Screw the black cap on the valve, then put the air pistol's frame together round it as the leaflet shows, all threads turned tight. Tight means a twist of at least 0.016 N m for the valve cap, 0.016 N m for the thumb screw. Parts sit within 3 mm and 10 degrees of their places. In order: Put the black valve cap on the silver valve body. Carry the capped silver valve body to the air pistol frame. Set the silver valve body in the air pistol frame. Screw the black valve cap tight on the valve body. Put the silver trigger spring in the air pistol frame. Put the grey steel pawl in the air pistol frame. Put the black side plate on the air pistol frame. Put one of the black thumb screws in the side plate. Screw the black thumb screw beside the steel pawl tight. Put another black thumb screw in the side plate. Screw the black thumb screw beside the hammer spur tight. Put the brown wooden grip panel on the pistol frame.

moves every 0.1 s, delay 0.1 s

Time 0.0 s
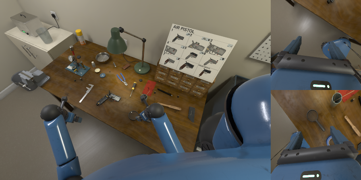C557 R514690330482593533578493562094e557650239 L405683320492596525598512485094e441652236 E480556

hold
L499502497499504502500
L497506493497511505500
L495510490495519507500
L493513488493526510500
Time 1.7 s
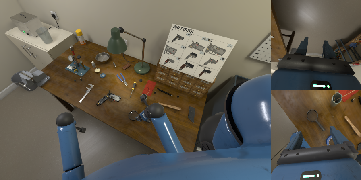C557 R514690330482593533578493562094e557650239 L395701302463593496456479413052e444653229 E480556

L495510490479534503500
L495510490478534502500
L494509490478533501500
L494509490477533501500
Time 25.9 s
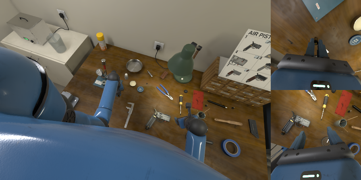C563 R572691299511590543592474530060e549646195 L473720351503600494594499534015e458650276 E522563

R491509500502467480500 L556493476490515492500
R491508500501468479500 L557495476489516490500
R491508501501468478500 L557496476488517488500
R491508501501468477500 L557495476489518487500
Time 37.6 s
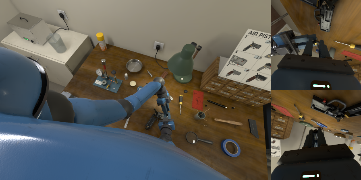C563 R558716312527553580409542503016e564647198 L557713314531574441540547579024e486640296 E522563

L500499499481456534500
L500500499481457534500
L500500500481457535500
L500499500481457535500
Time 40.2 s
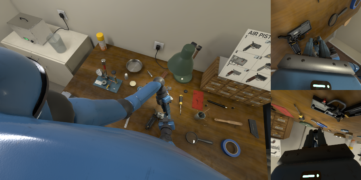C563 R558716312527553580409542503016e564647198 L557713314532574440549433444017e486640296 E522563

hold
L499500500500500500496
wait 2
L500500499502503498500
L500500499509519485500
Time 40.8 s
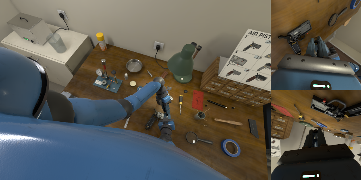C563 R558716312527553580409542503016e564647198 L557713314532574441547433443015e485640296 E522563

L500500500515535472500
L500500500518542467500
L500500500519543466500
L500500500519543465500
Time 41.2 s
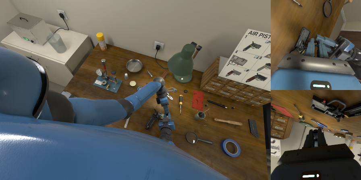C563 R558716312527553580409542503016e564647198 L557713314532574440474446420015e486640296 E522563

L499500500519543465500
L499500500519543465500
L500500500519543466500
L500500500519543466500
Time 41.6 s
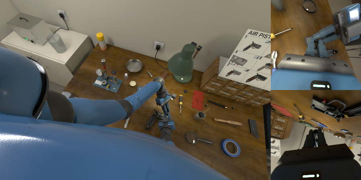C563 R558716312527553580409542503016e564647198 L557713314532574440417491444015e485640296 E522563

L500500500519544465500
L500500500519543465500
L500500500519543465500
L500500500519543465500
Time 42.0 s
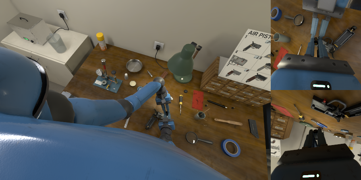C563 R558717312527553580409542503016e564647198 L557713314532574440417552520015e485640296 E522563

L500500500519543465500
L500500500519543465500
L500500500519543465500
L501500500519543465500
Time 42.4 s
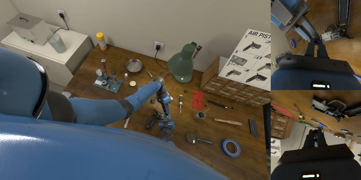C563 R558716312527553580409542503016e564647198 L557713314532574440473567569015e486640296 E522563

L501499500519543465500
L500499500519543465500
L500500500519544465500
L500500500519543465500
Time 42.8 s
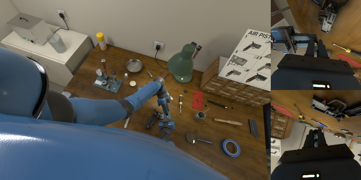C563 R558716312527553580409542503016e564647198 L557713314532574440555537575015e486640296 E522563

L501499500519543465500
L500499500519543465500
L500500500519543465500
L500500499519543465500
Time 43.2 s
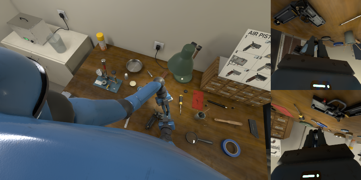C563 R558716312527553580409542503016e564647198 L557713314532574440595472516015e486640296 E522563

L500500500518541467500
L500499500511525480500
L500499500504508493500
hold
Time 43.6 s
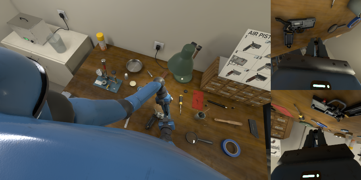C563 R558716312527553580409542503016e564647198 L557713314532574441580445474015e486640296 E522563

hold
L500500499499500500510
L500500500499500500509
L500500500500500500500
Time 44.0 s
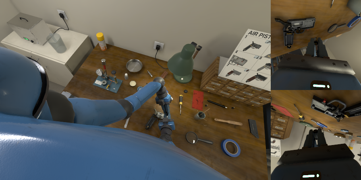C563 R558716312527553580409542503016e564646198 L557713314532574440579445474015e486640296 E522563

hold
hold
hold
L500499500496490508500
L500499500488473521500
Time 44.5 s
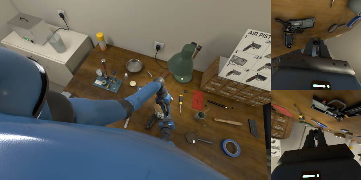C563 R558716312527553580409542503016e564647198 L557713314532574441579445474024e486640296 E522563

L500500500483462530500
L499500500482459533500
L500500500482459534500
L500500500481458534500
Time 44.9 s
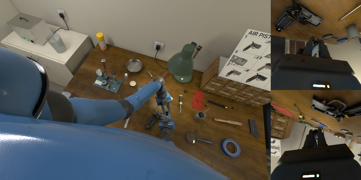C563 R558716312527553580409542503016e564647198 L557713314532574441593489536024e486640296 E522563

L500499500482458534500
L500500500482458534500
L500500499482458533500
L500499500481458533500
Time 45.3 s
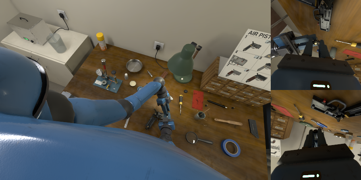C563 R558716312527553580409542503016e564647198 L557713314532574441553538576024e486640296 E522563

L500499500481458534500
L500500500482458534500
L500500500482458534500
L500500500481458534500
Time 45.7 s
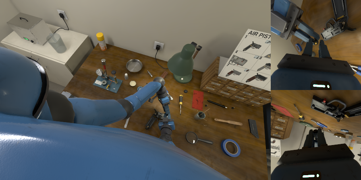C563 R558716312527553580409542503016e564647198 L557713314532574441465567565024e486640296 E522563

L500500500481458533500
L500500500482458533500
L499500499482458534500
L500499499482458534500
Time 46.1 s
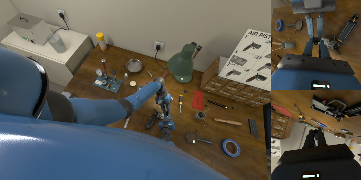C563 R558716312527553580409542503016e564647198 L557713314532574441410543505024e486640296 E522563

L500499500482458533500
L500500500482458533500
L500500500481458534500
L500500500481458533500
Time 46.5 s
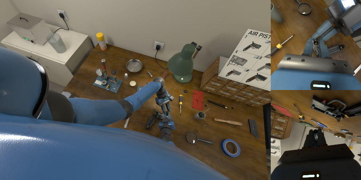C563 R558716312527553580409542503016e564647198 L557713314532574441419489442024e486640296 E522563

L500500500482458533500
L499500500482458534500
L500499500482458534500
L500499500482459533500
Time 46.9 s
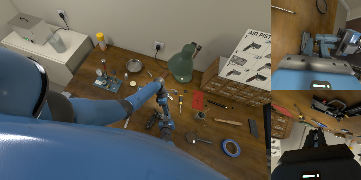C563 R558716312527553580409542503016e564647198 L557713314532574441486442420024e485640296 E522563

L500500500486468526500
L500500500493484512500
L500500500498496503490
hold
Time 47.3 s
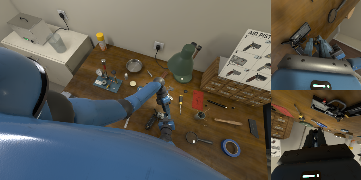C563 R558716312527553580409542503016e564647198 L557713314532574441533433434024e485640296 E522563

hold
L500499499
hold
hold
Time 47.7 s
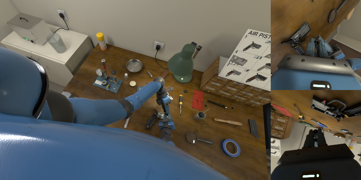C563 R558716312527553580409542503016e564647198 L557713314532574440533433434016e486640296 E522563

L500500500504510492500
L500500500512527478500
L500500500517538469500
L500500500518541467500
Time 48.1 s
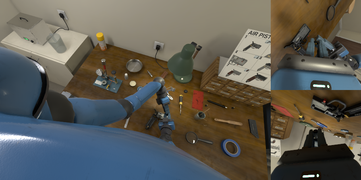C563 R558716312527553580409542503016e564647198 L557713314532574441499437422016e485640296 E522563

L500500500518542467500
L500500500518542466500
L500500500518542466500
L500500500519542466500
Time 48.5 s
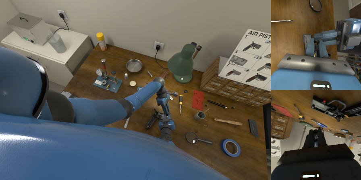C563 R558716312527553580409542503016e564647198 L557713314532573440427479435016e486640296 E522563

L500500500519542466500
L500500500518541467500
L500499500518542467500
L500499500519542466500
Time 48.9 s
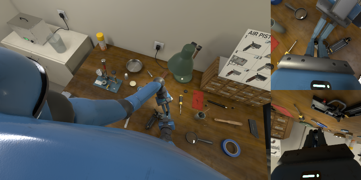C563 R558716312527553580409542503016e564647198 L557713314532574440406535493016e486640296 E522563

L500500500519542466500
L500500500518542466500
L500500500518542466500
L500500500518542466500
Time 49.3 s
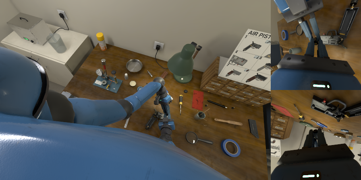C563 R558716312527553580409542503016e564647198 L557713314532574440452567557016e486640296 E522563

L500499500519542467500
L500499500519542467500
L500500500518542466500
L500500500518542466497
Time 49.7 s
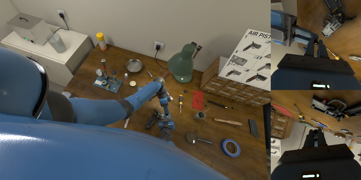C563 R558716312527553580409542503016e564647198 L557713314531574441522555580016e486640296 E522563

L500500500518541466500
L500500500519542466500
L500500500519542467500
L500499500518542467500
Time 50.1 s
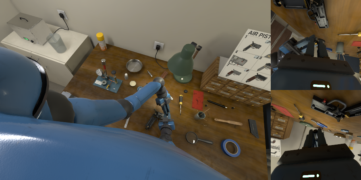C563 R558716312528553580409542503016e564647198 L557713314532574440584506553016e485640296 E522563

L500499500518542466500
L500500500519542466500
L500500500514532474500
L500500500506515488500
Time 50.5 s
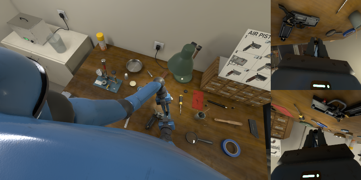C563 R558716312527553580409542503016e564647198 L557713314532574441587453488016e486640296 E522563

L500500500502504496500
hold
hold
L500499500500500501513
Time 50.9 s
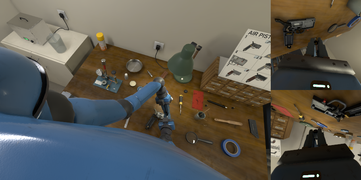C563 R558716312527553580409542503016e564647198 L557713314532574441579444474016e486640296 E522563

hold
hold
hold
hold
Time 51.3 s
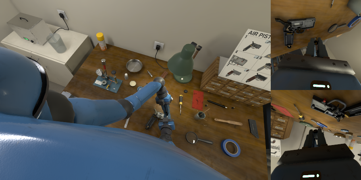C563 R558716312527553580409542503016e564647198 L557713314531574441579445474026e486640296 E522563

hold
L498497502
L496492506
L494487510
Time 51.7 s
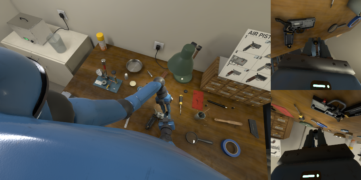C563 R558716312527553580409542503016e564647198 L556712315532574441579445474029e485640296 E522563

L492482514
L490483514499497502500
L488488509498491506500
L485491506497483511500
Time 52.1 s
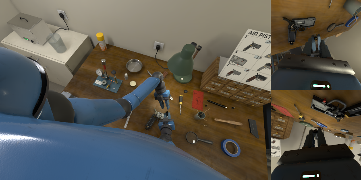C563 R558716312527553580409542503016e564647198 L553705320532574441582447477029e482641296 E522563

L483491507497476515500
L481490508496472517500
L481489508495468518500
L482490508494466519500
